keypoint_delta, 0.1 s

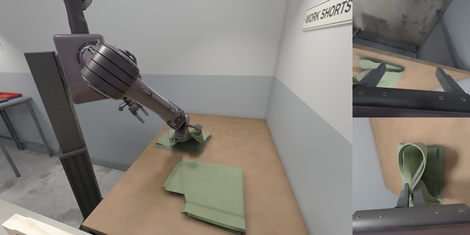R 36 415 752, 24 67 71, -21 75 -63, 8. L -231 442 1019, 57 82 -3, 6 0 100, 110. Base. Camera 538, -2 40 91, 100 4 0

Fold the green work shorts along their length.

R494521482501489507504485515 L500500500500500505500500496 B500500500
